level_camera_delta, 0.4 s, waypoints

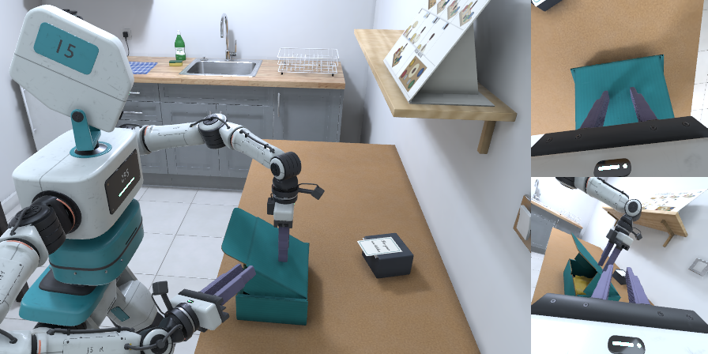R -47 649 765, 63 -3 78, 71 -37 -60, 30. L 53 727 947, 0 100 0, -10 0 -99, 50. Base. Camera 1673, 0 47 88, 100 0 0

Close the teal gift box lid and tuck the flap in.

R469516524477468459500 L500501500500500500501 B500500500
